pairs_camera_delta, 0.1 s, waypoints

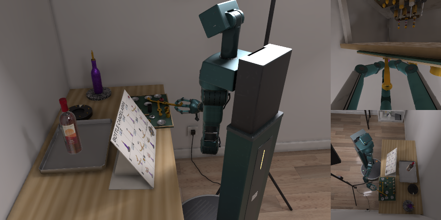R 76 -29 1733, -90 -7 42, -42 -1 -91, 11, tips 0 -12 153, 14 8 153, -12 7 153. Base. Camera 901, -2 -85 -52

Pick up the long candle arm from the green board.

position x=+0 y=-1 z=+0 rotation rx=+0.0 ry=+0.1 rz=-0.2 grip=-11 thumb thumb_x=+0 thumb_y=+13 thumb_z=-7 index index_x=-16 index_y=-9 index_z=-10 middle middle_x=+15 middle_y=-8 middle_z=-10 | base forward=+0 left=+0 turn_left=+0.0
